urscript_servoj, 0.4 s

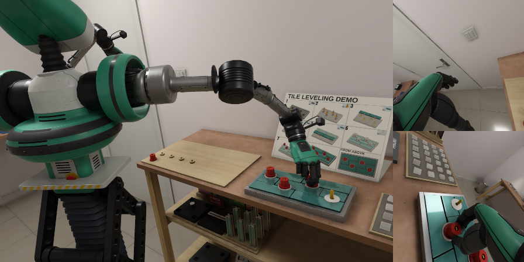R joints 87 93 -125 67 81 -83 141, 147 -724 906, -1 1 -100, -95 -30 0, 11, tips 14 33 123, 20 65 125, 6 54 122, -10 43 56, -22 42 51. L joints 85 19 -49 87 47 -107 47, 548 62 1295, 0 0 -100, -100 0 0, 96, tips 15 12 123, 21 -106 124, 4 -106 125, -13 -107 122, -28 -104 102. Torso joints 375. Base. Camera -705 -555 1412, 92 21 -33, 18 -97 -13
servoj([1.5271, 1.6223, -2.1815, 1.1711, 1.4055, -1.4406, 2.4606]) # right
rq_move(225) # right
set_thumb([0.014, 0.033, 0.123]) # right
set_index([0.020, 0.065, 0.125]) # right
set_middle([0.006, 0.054, 0.122]) # right
set_ring([-0.010, 0.043, 0.056]) # right
set_little([-0.022, 0.042, 0.051]) # right
servoj([1.4896, 0.3279, -0.8538, 1.5233, 0.8147, -1.8601, 0.8156]) # left
rq_move(0) # left
set_thumb([0.015, 0.012, 0.123]) # left
set_index([0.021, -0.106, 0.124]) # left
set_middle([0.004, -0.106, 0.125]) # left
set_ring([-0.013, -0.107, 0.122]) # left
set_little([-0.028, -0.104, 0.102]) # left
set_torso([0.375])
set_base([0.000, 0.000, 0.0000])

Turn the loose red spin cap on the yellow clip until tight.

servoj([1.5201, 1.6992, -2.1411, 1.2904, 1.2458, -1.3791, 2.3662]) # right
rq_move(220) # right
set_thumb([0.013, 0.031, 0.123]) # right
set_index([0.021, 0.066, 0.125]) # right
set_middle([0.006, 0.057, 0.122]) # right
set_ring([-0.011, 0.043, 0.056]) # right
set_little([-0.021, 0.042, 0.051]) # right
servoj([1.4916, 0.3225, -0.8569, 1.5148, 0.8126, -1.8576, 0.8143]) # left
